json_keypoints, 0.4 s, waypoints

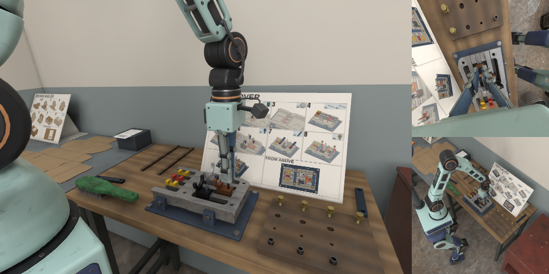R 416 -36 96, -1 0 -100, -96 -26 1, 10. Base. Camera 53 -311 360, 68 64 -34, 67 -74 -6
{"arm": {"points": [417.3, -36.3, 215.8, 431.0, -32.3, 95.7, 401.6, -40.3, 95.9]}, "base": [0.0, 0.0, 0.000]}

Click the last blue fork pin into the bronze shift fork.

{"arm": {"points": [417.3, -36.1, 206.7, 426.6, -33.6, 86.7, 407.2, -38.8, 86.8]}, "base": [0.0, -0.3, 0.000]}
